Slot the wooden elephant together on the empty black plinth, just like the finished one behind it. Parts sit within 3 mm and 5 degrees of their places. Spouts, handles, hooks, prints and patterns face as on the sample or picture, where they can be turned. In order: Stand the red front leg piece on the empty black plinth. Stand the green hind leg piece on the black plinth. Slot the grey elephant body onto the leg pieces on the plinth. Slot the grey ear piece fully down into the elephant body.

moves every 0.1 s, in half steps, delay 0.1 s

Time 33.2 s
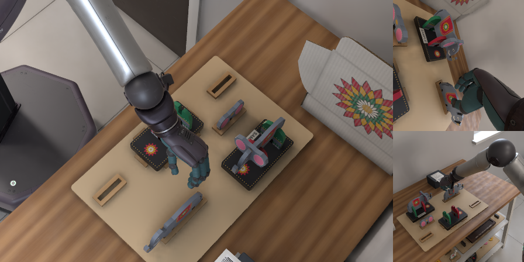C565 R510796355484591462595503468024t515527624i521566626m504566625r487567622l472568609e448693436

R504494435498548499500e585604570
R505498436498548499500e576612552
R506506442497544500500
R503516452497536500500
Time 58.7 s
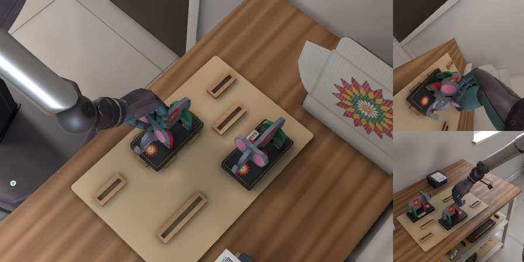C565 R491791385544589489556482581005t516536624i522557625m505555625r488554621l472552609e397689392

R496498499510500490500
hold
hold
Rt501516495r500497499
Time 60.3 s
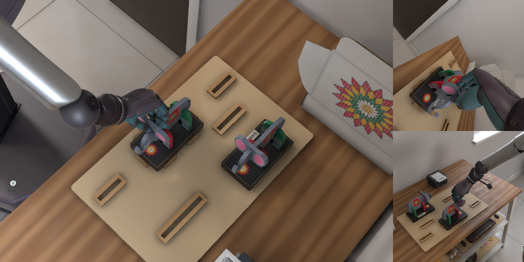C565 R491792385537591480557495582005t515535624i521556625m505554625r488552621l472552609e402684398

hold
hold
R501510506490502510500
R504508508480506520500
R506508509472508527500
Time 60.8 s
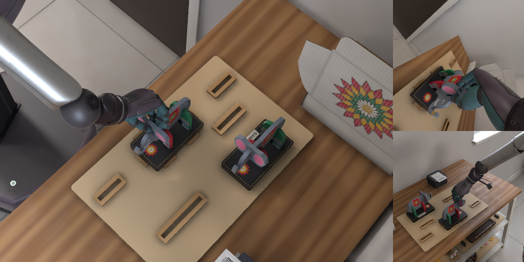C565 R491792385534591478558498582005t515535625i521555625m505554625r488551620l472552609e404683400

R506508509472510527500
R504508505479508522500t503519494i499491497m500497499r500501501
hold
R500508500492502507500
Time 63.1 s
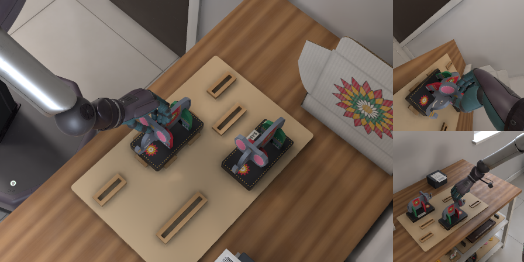C565 R491790385542590486555487582017t515531624i521562626m504562626r488563621l472565609e399686395

R496498499506496495500t500506500i500493500m500494500r500496500l500494500
R496500499509496492500t500501500i500496500m500494500r500496500l500494500
R496504499508496493500i500498499m500494499r500496500l500494500
R497508498505496496500t500507498i499495498m500499499r500491500l500493500
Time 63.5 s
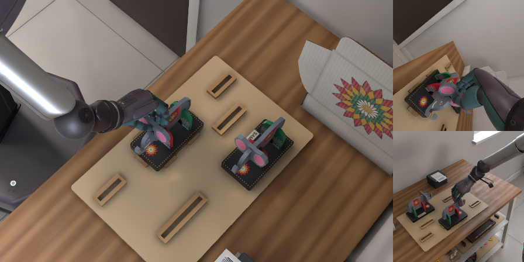C565 R491790385545589491553482583008t515534625i521557627m504556626r488557621l472557610e398688393

R497508500500498500500t501517495i499491497m500499498
R499510502495500504500t503525491i499488496m500497498
R501510506488504509500t503525490i499486495m500495497r500497499
R502510507485506514500r500496498
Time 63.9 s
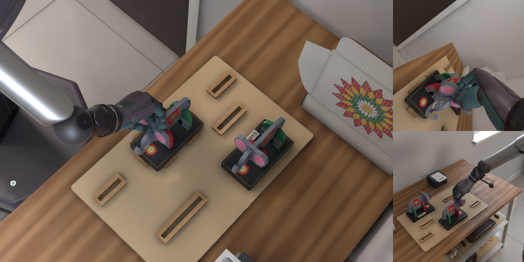C565 R491791384545589491552482583005t515536625i521556626m504556625r487552622l472551610e398688393

R503510510484506515500i499485494
R503510510484506515500
R502510507489504512500m500496499
R502508507492504507500
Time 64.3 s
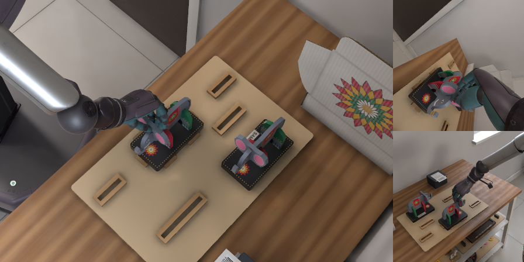C565 R491792385538591481556494583005t515536625i520556626m504555624r487551621l472551610e402685398

hold
hold
hold
hold
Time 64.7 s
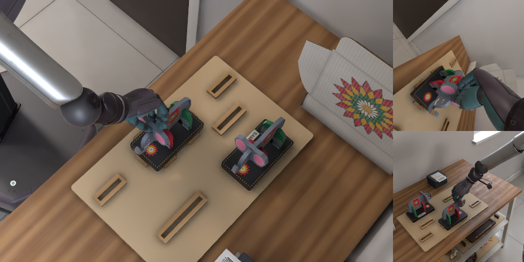C565 R491792385536591479557497582005t515535625i520556626m504554625r487551621l472551610e402684399

R500502503t501513496i500493497m500499499r501499500
R500498503t500501500i500500501m500499500r500500501
R500490503t500498500i500502500m500502500r500502500l500502500
R499480504t500496500i500504500m500504500r499505500l500505500
R499464502t500495499i500509499m500508500r500512499l500512500
R498456499i500507499r500509500l500512500
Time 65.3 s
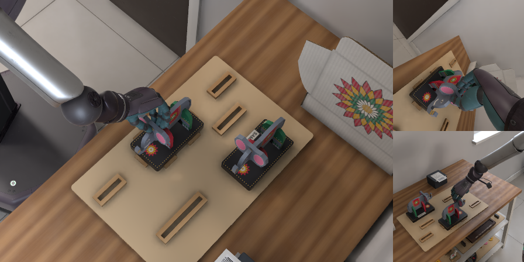C565 R491790385535591479557497582014t515530625i520560626m504559625r487556621l472557610e402682400

R504462491t500499499i500503499r501507500l500508500
R509478484t500501500i501500500l500504500
R509492484t500502500
R504498491
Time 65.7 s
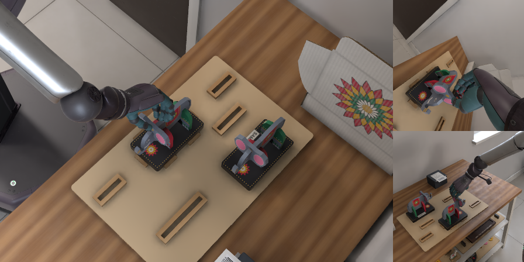C565 R493785383535591479557497582019t515530624i521563626m504563625r488563621l472565610e402681402

hold
Rt500505500i500494500m500496500r500495500l500494500
hold
Rt500504500i500494499m500495500r500495500l501493500
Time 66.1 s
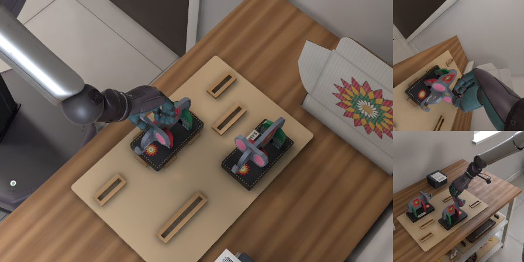C565 R493785383535591479557497582011t515534624i521559626m504560625r488560621l472561610e402681402

Rt500504500i500494499m500495500r500495500l501493499
Rt500504500i500495500m500495500r500495500l500494499
Rt500504500i500496500m500495500r500495500l500496500
Rt500504500i500496500m500495500r500496500
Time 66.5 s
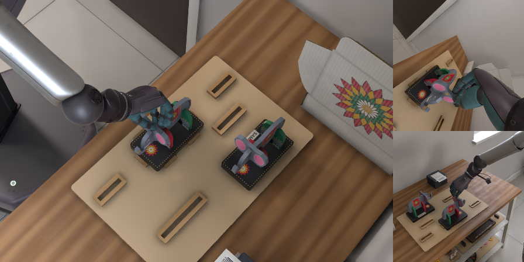C565 R493785383535591479557497582000t515538624i521553625m504554625r488554622l472554609e402681402

Rt500504500r500497500
Rt500501500i500499500m501500500
R499506502t501508497i499495498m501498499
R500514503t501515495i499491497m501496499
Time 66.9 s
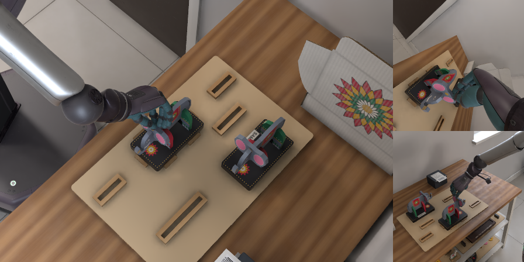C565 R493785383535591479557497582000t515541624i521551625m504551625r488551622l473553609e402681402

R499522504t501514495m500496498
R501524506t501504499i500496499m500499500
R499526504t501503499i499497499
R499526504t501502499i500498499
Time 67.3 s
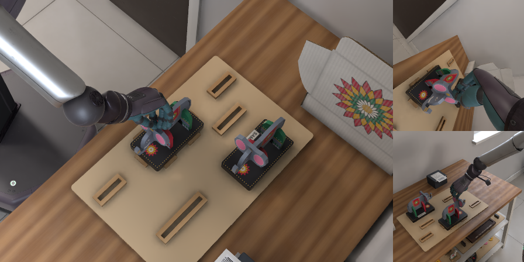C565 R493789383535591479557497582000t514541624i521550625m504550625r488551622l473553609e403683400

R499520504
Ri500499499
R499506502
hold
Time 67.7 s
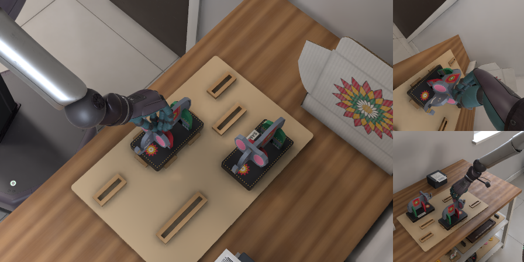C565 R493791384535591479557497582000t514541624i521550625m504550625r488551622l473553609e403684398

hold
R499504502i500499500
R499506502i500499500
R499504502t501506498i500497499m500499499
Rt501509497i499494498m500498499r500496500l500496500
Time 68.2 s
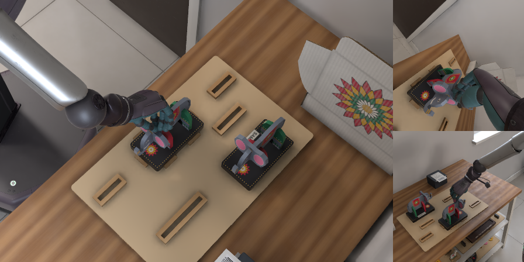C565 R493792384535591479557497582000t514541624i522551626m504550625r488551622l473553609e404685398

Rt501507498i499495498
hold
Rt502507498
hold
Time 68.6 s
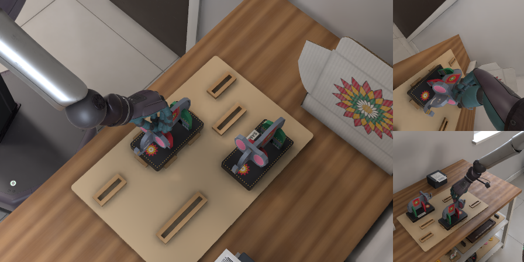C565 R493792384535591479557497582000t513542624i521551625m504550625r488547622l473549609e404685398

R499494502
R499482502
R508474513
R521472528t502508497i499495498r500504500l500504500
R537482548t502509497i499494498
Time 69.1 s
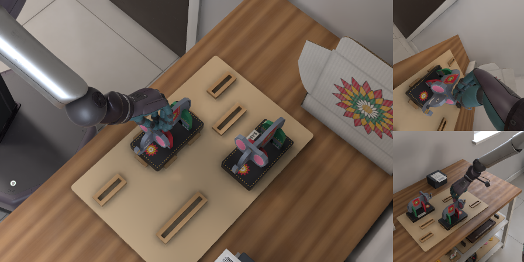C565 R495789385535591479557497582000t514542624i521551625m504550625r488548622l473550609e404683400

R548494559t502510497l500503500
R545506557t502511496i500493497
R535520544t502512496i499492497m500497499e534510505
R519526527t502513495i499491497m500497498e525514497
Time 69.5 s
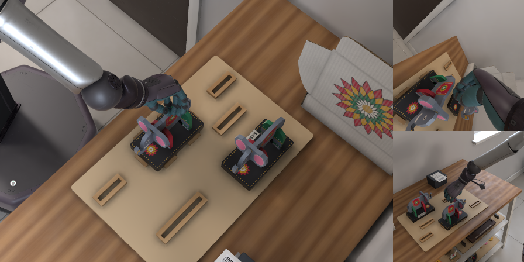C565 R502789394535591479557497582000t514543624i521551625m504550625r488551622l473553609e408683402

R506528512t502505499i499496499m500499499
R499520504t501501500i500497499
Rt501501499i500498499
R495512496m500499500
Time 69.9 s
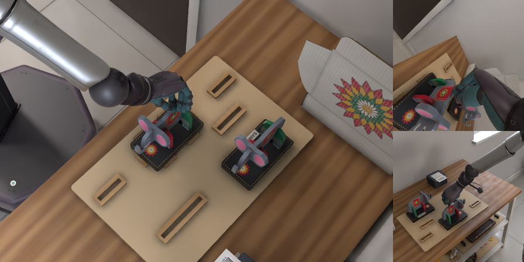C565 R503792396536591479557496582000t514542624i521551626m504550625r488551622l473553609e410685401

Rt501503499
Rt501503499
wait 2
R495500496t501501500i501499500m500501500r500502500l500501500
R494484495t501493500i501507500m500508500r500509501l499507500
R489458494t501485500i501515500m500519502r500516501l499516500
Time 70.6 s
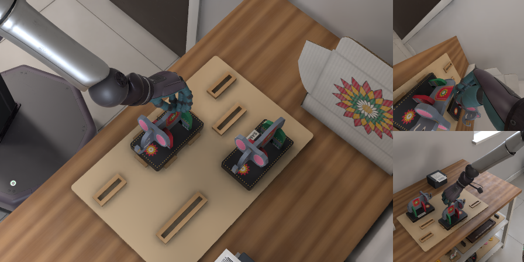C565 R503791395535591479557497582000t514541624i521553626m504552625r488554622l472555609e410684402

R478432496t500483501i500518501m500513500r500512500l500513500
R452416494t500488500i500512500m500511499r500509499l500508500
R427416490t500495500i499504499r500505499l501506500
R412428486m500503500
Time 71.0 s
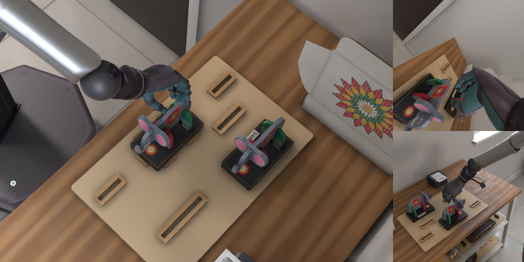C565 R497780394536591479557497582029t515525624i521569626m504568625r488568621l472569610e403677408

R412440486r500502500
R428458488
R448470493
R470482497
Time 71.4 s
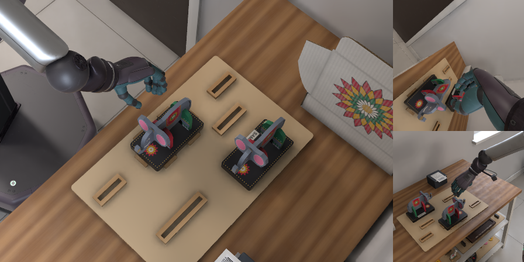C565 R485772392536591479557497582030t515524624i521569625m504569625r488570621l473572610e394671415

hold
R493496500
hold
hold
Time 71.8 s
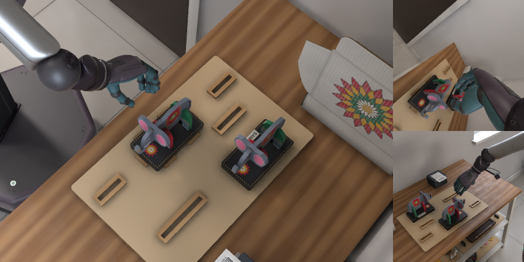C565 R483771392535591479557497582030t515524624i521569625m504569625r488570621l473572610e393670417

hold
hold
hold
hold
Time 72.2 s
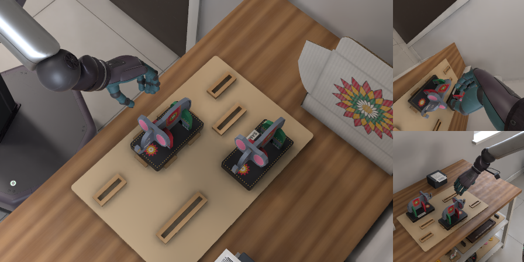C565 R483771392535591479557497582030t515524624i521569625m504569625r488570621l473572610e393670417

hold
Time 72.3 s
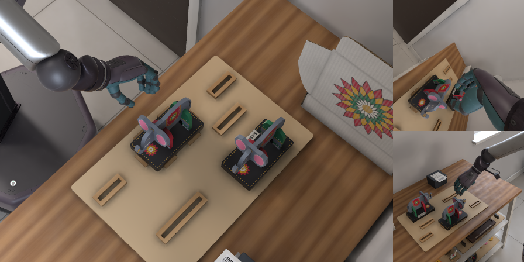C565 R483771392535591479557497582030t515524624i521569625m504569625r488570621l473572610e393670417

hold
hold
hold
hold
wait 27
done
